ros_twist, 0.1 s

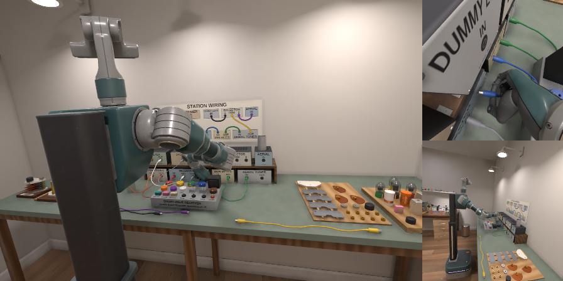R 663 -72 27, 43 35 -83, -1 -92 -39, 2, tips 15 35 106, 21 58 108, 6 45 62, -10 44 55, -22 42 50. Base. Camera -463 -386 529, 96 20 -21, 19 -98 -6

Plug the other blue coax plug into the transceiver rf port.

twist: {linear: {x: 0.004, y: -0.001, z: -0.002}, angular: {x: 0.00, y: 0.00, z: 0.00}}
gripper: {position: 0.000}
thumb: {thumb_x: 0.003, thumb_y: 0.025, thumb_z: -0.020}
index: {index_x: 0.009, index_y: -0.020, index_z: -0.021}
middle: {middle_x: 0.000, middle_y: 0.000, middle_z: 0.000}
ring: {ring_x: 0.000, ring_y: 0.000, ring_z: 0.000}
little: {little_x: 0.000, little_y: 0.000, little_z: 0.000}
cmd_vel: {linear: {x: 0.000, y: 0.000}, angular: {z: 0.00}}
